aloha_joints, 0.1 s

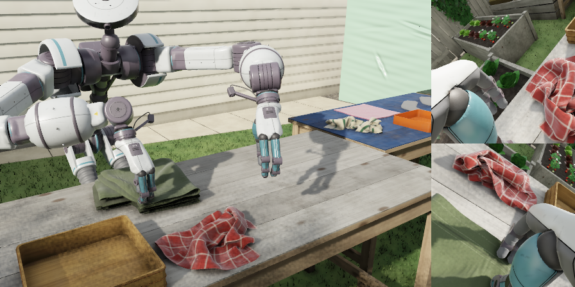R joints 98 53 -71 121 52 -87 73, 676 -182 861, -16 4 -99, 97 -15 -17, 29, tips 21 33 153, 29 83 154, 6 83 154. L joints 126 27 -95 69 88 -52 11, 964 47 975, 0 0 -100, -84 54 0, 57, tips 21 -19 153, 30 -96 155, 6 -97 154. Torso joints 369. Base. Camera 1640 -670 1383, -74 59 -33, 63 77 -2
[2.201, 0.469, -1.650, 1.202, 1.536, -0.914, 0.196, 0.48, 0.021, -0.019, 0.153, 0.030, -0.096, 0.155, 0.006, -0.097, 0.154, 1.715, 0.933, -1.246, 2.107, 0.907, -1.526, 1.266, 0.25, 0.021, 0.033, 0.153, 0.029, 0.083, 0.154, 0.006, 0.083, 0.154, 0.369, 0.000, 0.000, 0.000]

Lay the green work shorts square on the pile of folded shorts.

[2.200, 0.468, -1.650, 1.199, 1.537, -0.914, 0.194, 0.48, 0.021, -0.020, 0.153, 0.030, -0.097, 0.155, 0.006, -0.097, 0.154, 1.714, 0.933, -1.248, 2.104, 0.906, -1.526, 1.265, 0.28, 0.021, 0.033, 0.153, 0.031, 0.087, 0.155, 0.006, 0.086, 0.154, 0.369, 0.000, 0.000, 0.000]
